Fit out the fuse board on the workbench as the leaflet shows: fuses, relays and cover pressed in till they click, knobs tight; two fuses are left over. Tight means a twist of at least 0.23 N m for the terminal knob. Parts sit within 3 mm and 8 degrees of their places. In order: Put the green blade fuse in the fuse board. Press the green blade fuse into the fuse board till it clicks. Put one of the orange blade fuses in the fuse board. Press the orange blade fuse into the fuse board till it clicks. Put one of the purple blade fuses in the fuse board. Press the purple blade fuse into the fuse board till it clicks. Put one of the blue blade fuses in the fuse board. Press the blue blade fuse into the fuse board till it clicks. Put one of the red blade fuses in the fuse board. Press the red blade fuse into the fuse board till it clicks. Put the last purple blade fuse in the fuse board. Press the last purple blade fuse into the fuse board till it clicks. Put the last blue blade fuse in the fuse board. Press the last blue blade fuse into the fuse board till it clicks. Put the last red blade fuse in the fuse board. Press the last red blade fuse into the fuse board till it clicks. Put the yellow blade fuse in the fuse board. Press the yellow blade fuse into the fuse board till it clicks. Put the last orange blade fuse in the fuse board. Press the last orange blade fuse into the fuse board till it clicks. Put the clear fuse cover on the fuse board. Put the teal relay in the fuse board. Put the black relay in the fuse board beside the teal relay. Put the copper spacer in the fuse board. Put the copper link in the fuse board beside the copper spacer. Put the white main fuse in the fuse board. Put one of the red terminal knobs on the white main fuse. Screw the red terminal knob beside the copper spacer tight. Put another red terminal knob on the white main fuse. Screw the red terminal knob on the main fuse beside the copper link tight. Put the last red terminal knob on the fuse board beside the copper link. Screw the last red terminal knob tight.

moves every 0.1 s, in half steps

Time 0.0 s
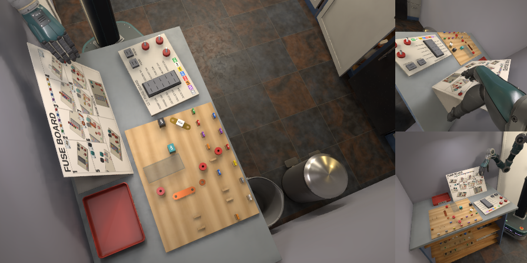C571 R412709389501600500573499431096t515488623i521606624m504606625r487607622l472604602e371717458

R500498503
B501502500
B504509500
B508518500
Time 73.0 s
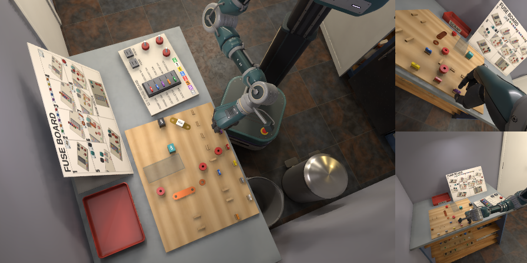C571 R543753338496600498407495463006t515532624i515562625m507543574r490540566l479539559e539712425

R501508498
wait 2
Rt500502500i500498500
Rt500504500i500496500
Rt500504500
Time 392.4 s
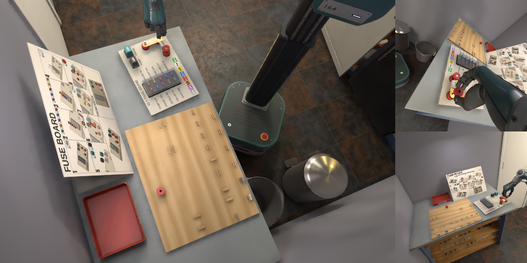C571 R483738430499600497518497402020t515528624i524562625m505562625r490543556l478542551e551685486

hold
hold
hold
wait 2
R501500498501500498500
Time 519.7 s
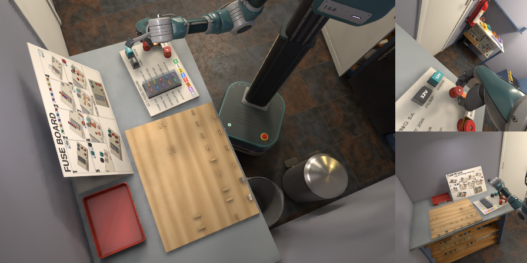C571 R471746422499600502444498583023t506530622i526566626m510569626r490543556l478541551e559719436

R503498502499412502500t505493501i499506499m499505499r500500503e534478604
R503498502497408501500t507494502i498504500m496504500r500498506l501498505
R502498501498406499500m497500500r500499503l501499504
R500498500497412501500t504499501r500497504
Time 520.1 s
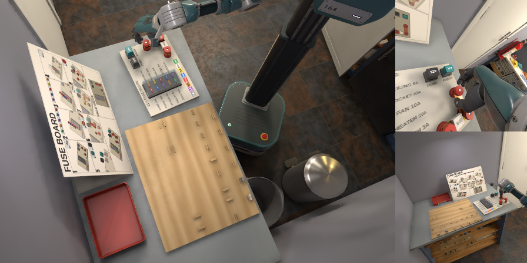C571 R472745422499600501405499532035t512523624i524571625m507573625r490541561l478539555e565713458

R501496498499444502500m499498500r500499505l500500502
R501496498499478502500e497482530
Rt501500500r500500502l500500502
R501500498r500500501
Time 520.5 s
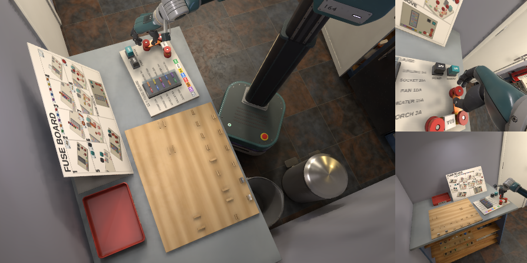C571 R471745421498600500400498507034t514522624i524571625m507571625r490540565l478539557e566708467

Rl501500502
hold
Rt500503500i500497500m500498500
Rt500508500i500492500m500492500l500500501
Rt500512500i500488500m500488500
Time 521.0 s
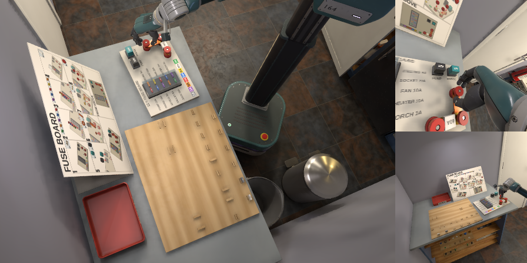C571 R471745422498600500400498508028t515526624i524568625m506568625r490540566l479539559e566708467

Rt501505499i499498499m500498499
Rt502517494i498494497m499493496r500500498l501500498
Rt504532486i497487495m499486493r500500497
Rt504535484i498483494m499483492r500500497l501500497
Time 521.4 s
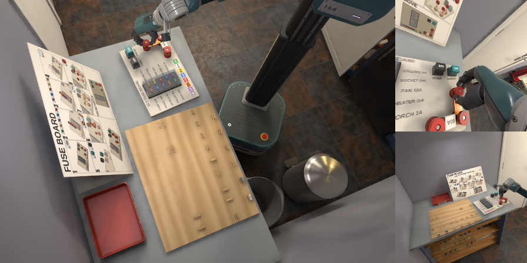C571 R472745421498600500400498508020t515531624i523565625m506566625r490540564l479539558e566708467

Rt503527489i498486496m500486494r500500497
Rt502525490i498488496m500487494r500500497l501500498
Rr500500497l500500498
Rr500500497l500500498
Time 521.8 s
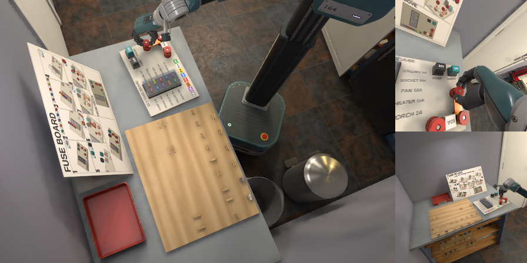C571 R472745421498600500400498508019t516531624i524564625m507566624r490540561l479539555e566708466

hold
Rt502529487i498486495m499485494r500501497l500501498
Rt503533485i498484494m499483493
R500498500500504500500t503537482i497482493m499481492l500501498
R500500500500526500500t503536482i497483493r500501499
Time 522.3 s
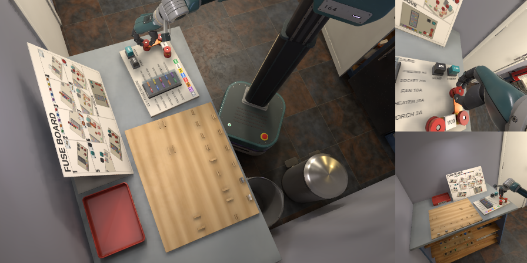C571 R471745421498600500400498509018t516531624i524563625m506565625r490541557l478541552e566709466

R502500501500552500500l500501499
R502500501500564500500i497484494r500501499l500501499
R502502501502568501500e484532422
R503502504503568499500t510536482i497486495m498479490r499501499
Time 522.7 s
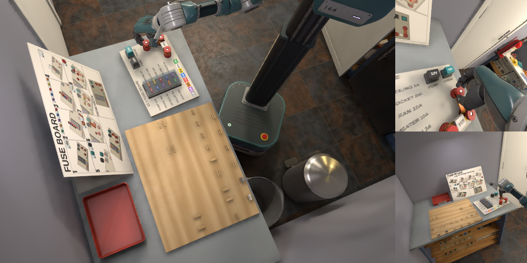C571 R471746421498600500412498547017t508532623i524561624m507567625r490542556l478542551e565716452

R504502505501568498500
R504502505501566498500t515535483r500501499
R505502503501562498500
R503500502500540500500t518534483i495484493r500501500
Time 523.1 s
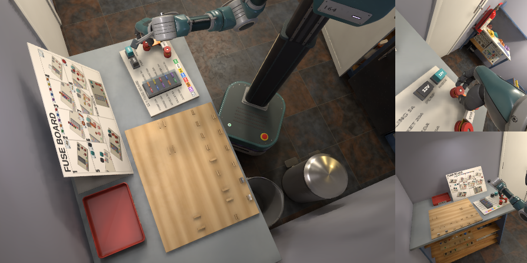C571 R471746421499600501443499582014t504534621i526562624m504565624r490543556l478542551e560719436

R505500503501518498500
Rt521533483i495484493
R501498498500500500500i496480492m501484492
Rt514525490i496483494m501490495
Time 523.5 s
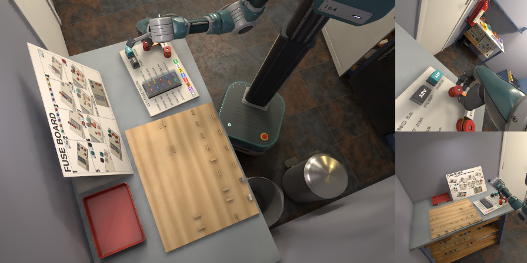C571 R472746422499600501449498586014t508535622i525565625m504561623r490543556l478542551e559720434

R497500498500504500500t504509498i498494499m501497499
R497498498500506500500t499499500i499500500m500501500
R499496497499508502500t499499500i500501500m500502500
R499494497499500502500t501499500i500502500m500502500e494498506
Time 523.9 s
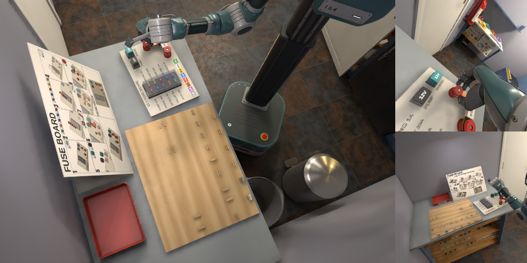C571 R472746422499600502452498588018t506532622i525567625m504563624r490543556l478542551e559720432

R499494497500466500500t501498500i500502500m500502500e509494542
R501496498500430500500t503493500i500505499m500506500r500499501l500499501
R504498500497412501500t507491501i499504500m501507501r500500503
R504498500497406501500t508493502i499501500m502507501r500499504l501498505e529470612
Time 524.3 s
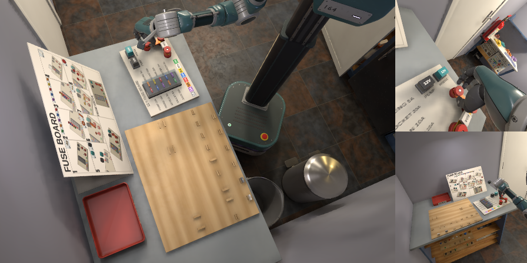C571 R471746421499600501421499562030t509526622i525571625m504569624r490542557l478541552e563718446

R502498501497406501500t505497502m502502501r500497504l501499503
R500498500499412502500r500498506l501499506
R501498498499444502500t501501500m501498500r500500504
Rr500501503l500500504
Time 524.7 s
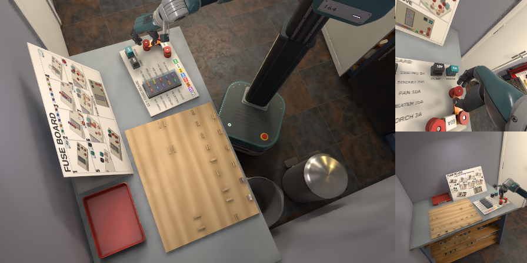C571 R471745422498600501400498509033t514523624i524570625m506571625r490540564l479539558e566709465

R502498497t501500500r500500502
hold
hold
hold
Rt500505500i500496500m500495500
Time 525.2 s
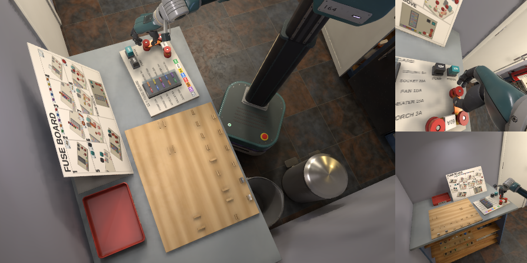C571 R471745421498600500400498508033t515523624i524570625m506571625r490540566l478539560e566709466

Rt500511500i500490500m500490500
Rt500511500i500489500m500489500
Rt501508498i499498499m500497498r500500499l501500499
Rt503523490i498493496m499490494r500500497l501500498
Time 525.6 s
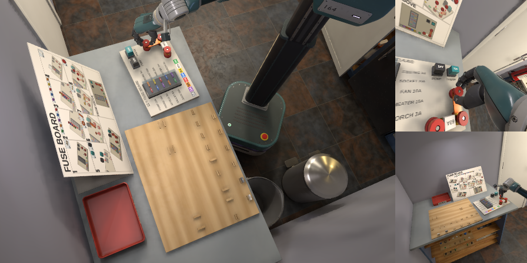C571 R471745422498600500400498508022t515528625i524564626m507565626r490540565l478539559e566709466

Rt505537481i497485493m499483490l501500497
Rt505538481i497483493m499481491r500500497
R500496500500500500500t504537482i497481494m499480491r500500497l500500498
Rt502530487i498485495m499483493l500500498
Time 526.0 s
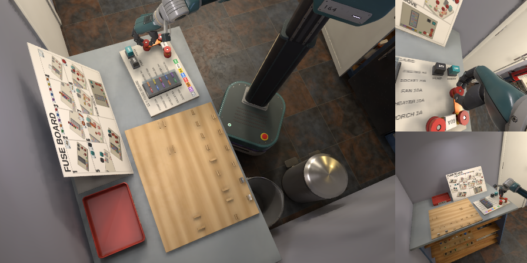C571 R472745421498600500400498508018t516531623i523564624m506566624r490540562l479540556e566709466

Rt501526490i499488496m500485494r500500497l500500498
Rt502530487i498487495m500484493l501501498
Rt502534484i497485494m500482492r500501497l501501498
Rt501531487i497487496m500484493l500501498
Rt502534484i498485494m499482492r500501498l500500498
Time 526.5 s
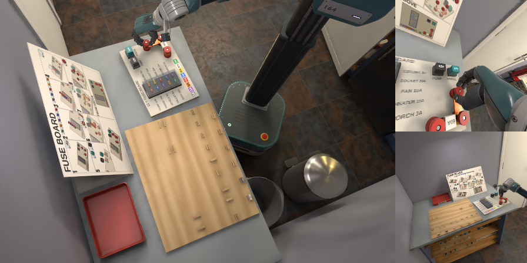C571 R471745421498600500400498508019t516531624i523563624m506565625r490541558l479541553e566709466

R502498501500514500500t503538481i498483493m499480490l500501498
R502500501500540500500r499501499l500501499
R503500499500558500500m500480491e491532433
R503500499502566501500i496484494r500501499
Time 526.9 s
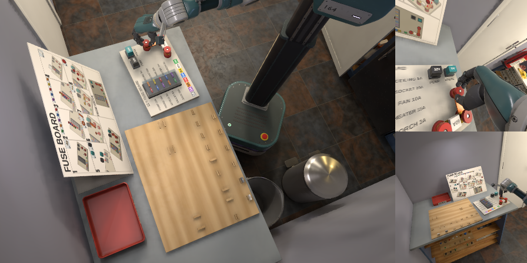C571 R471745421498600500405498531018t512531623i525562624m508566625r490542556l478542551e566713458

R503502502502566501500
R504502505501566498500t510537482i496486495m496477489r500501499
R506502506501568498500
R506502506501568498500t516536482e468512427
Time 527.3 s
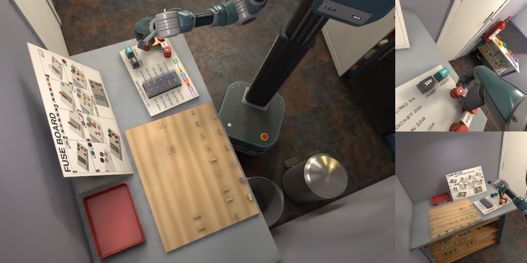C571 R471746421498600501430498571016t505533622i524561624m504566625r490543556l478542551e562719441

R505502503501552498500e470504447
R505500503501528498500t519535483i496483493m502480490
R503500499t519535483i496480492m502483492
hold
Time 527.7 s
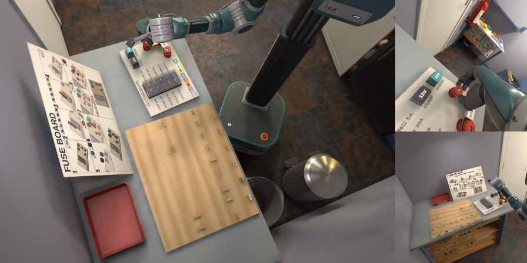C571 R472746422499600501449498586015t507534622i524564625m505562624r490543556l478542551e559719434

hold
Rt510519494i498489497m500492497
Rt499500500i501500500m499500500
Rt499499500i501500500m499501500
Rt500499500i500501500m500502500
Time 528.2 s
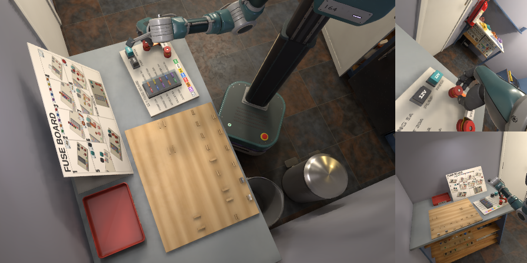C571 R472746422499600502450498586018t506532622i525566626m504563624r490543556l478542551e559719434

Rt501499500i499502500m500502500
Rt501498500i500503500m500502500
Rt505489501i499509500m501509500r500499504l500498502
Rt508483501i499510499m501515500l501497503
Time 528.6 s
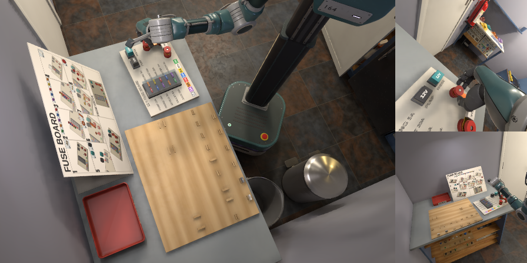C571 R471746422499600501449498586027t507528623i525571626m504568624r490542557l478541552e559719434

Rt507488502i499506500m502513501r500498507l501498505
Rt504495501m501504501
Rr500500503l500500503
Rt501501500m500497500r500500502
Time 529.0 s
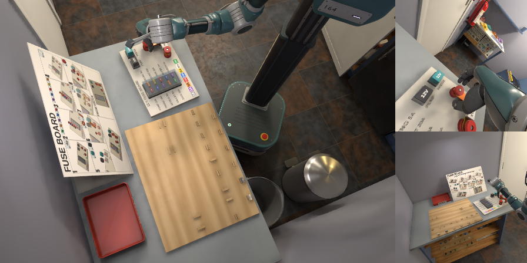C571 R471746422499600501449498586047t514516624i524577626m506578625r490541563l479539557e559719434

R502492501r500500502l500500502
R502480501500498500500r500500502
R502468501500490500500r500500502l500500502
R503462502500476500500
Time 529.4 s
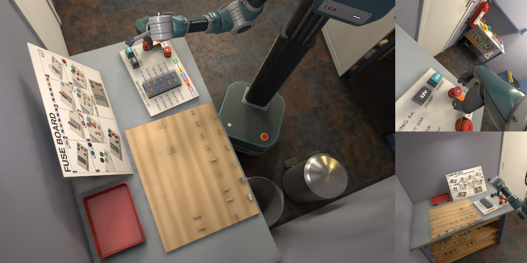C571 R471743422499600501447498585045t515516624i524577626m506577625r490541566l478539559e558719434

R503460502500466500500
R503460502497462501500
R502460501497464501500
R502460501500464500500e494488543
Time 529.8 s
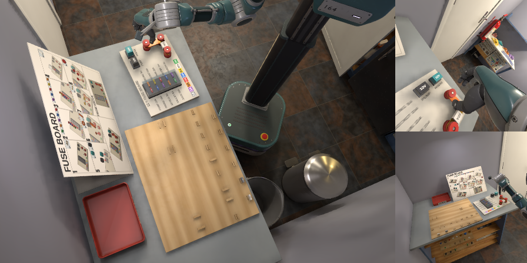C571 R472734422499600500427499568045t515516624i524577626m506577625r490541566l478539560e559718442

R502460501500464500500e492486543
R502460501500462500500
R502460501500462500500
R502460501498464499500
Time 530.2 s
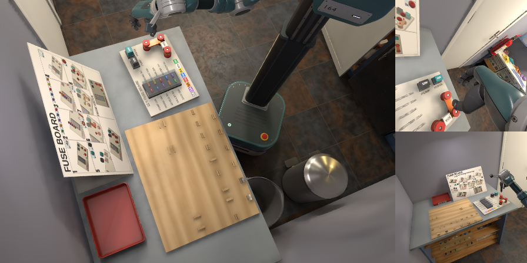C571 R471726422499600501411498546045t515516624i524577626m506577625r490541566l478539560e558715451

R503462502498464499500
R502460501500464500500
R502460501500464500500
R504460500500464500500
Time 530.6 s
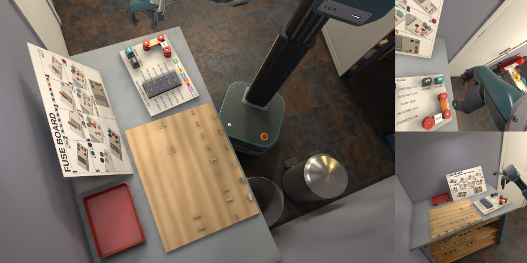C571 R472717422499600500402499521045t515516624i524577626m506577625r490541566l478539560e556711457

R507462499500464500500e489478535
R512462500498464499500
R518466501498462499500
R527472501500462500500
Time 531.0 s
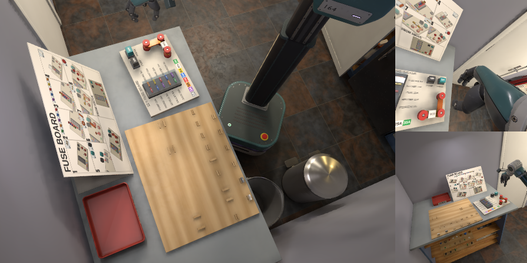C571 R474709422499600500400499494045t515516624i524577626m506577625r490541566l478539560e555707464

R534480501500464500500
R539488499498464499500
R540496497499464497500
R539502499501464498500
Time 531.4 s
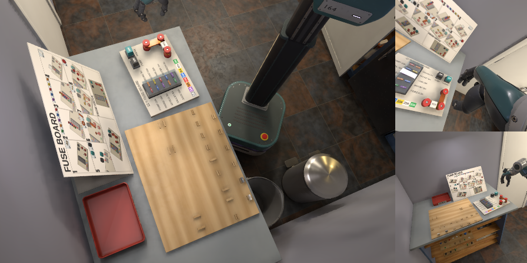C571 R481707422500600500406500467045t515516624i524577626m506577625r490541566l478539560e560705470

R535506499500470500500
R526510499500482500500
R515510497
R506506497498498499500
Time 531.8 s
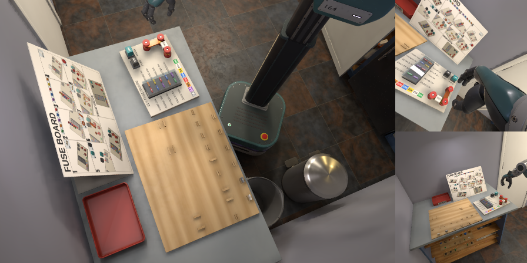C571 R486708422500600500411500454045t515516624i524577626m506577625r490541566l478539560e565704472

hold
R501500498500500500500
hold
hold
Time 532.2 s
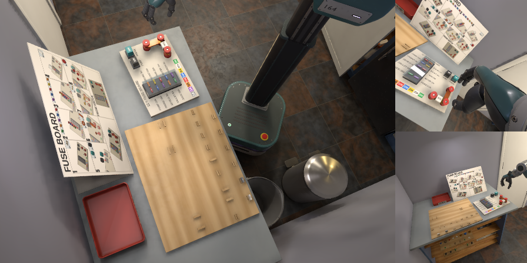C571 R486709422500600500412500453045t515516624i524577626m506577625r490541566l478539560e566705472

hold
hold
hold
hold
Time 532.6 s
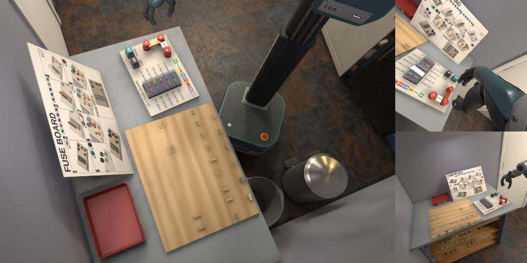C571 R487709422500600500412500453045t515516624i524577626m506577625r490541566l478539560e566705472

hold
hold
hold
hold
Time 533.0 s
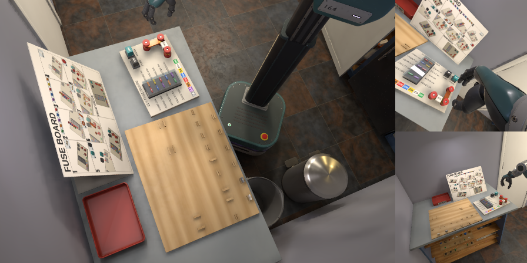C571 R487709422500600500412500453045t515516624i524577626m506577625r490541566l478539560e566705472

done
